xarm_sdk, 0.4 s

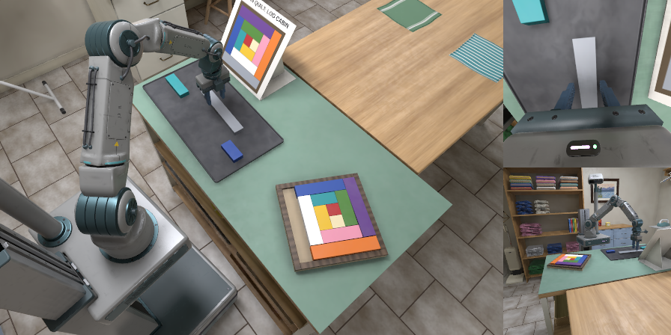R 593 216 52, 1 0 -100, 98 -20 1, 48. Base. Camera 64 -461 973, 38 35 -86, 69 -73 1
arm.set_servo_cartesian([592.7, 216.0, 52.2, 179.7, 0.1, 78.3])
arm.set_gripper_position(369)
base.move(0.0, 0.0, 0.0)

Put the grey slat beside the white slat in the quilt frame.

arm.set_servo_cartesian([594.6, 215.0, 34.6, 179.7, 0.0, 78.3])
